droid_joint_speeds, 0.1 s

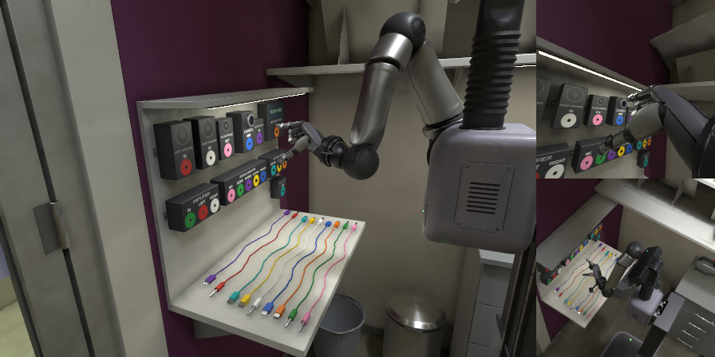R joints 155 -5 53 133 65 106 5, 438 -2 391, 94 -4 -35, 24 -65 72, 60, tips 13 -11 103, 13 88 104, 5 37 62, -8 34 56. Torso joints 845. Base. Camera 143 675 534, 42 -86 -30, -90 -43 -4

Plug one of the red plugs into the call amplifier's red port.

[-0.16, 0.13, 0.15, 0.02, 0.25, -0.29, -0.42, 0.26, 0.000, 0.000, 0.000, 0.000, 0.000, 0.000, 0.000, 0.000, 0.000, 0.000, 0.000, 0.000, 0.000, 0.000, 0.000, 0.00]
